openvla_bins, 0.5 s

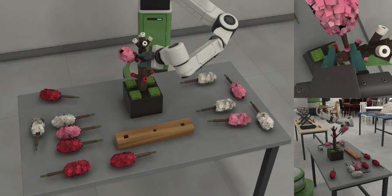R -22 -163 1738, -63 5 78, 7 -99 12, 32. Base. Camera 2005, 1 -77 -63

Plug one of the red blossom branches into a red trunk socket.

175 185 110 91 162 79 86 128 128 128
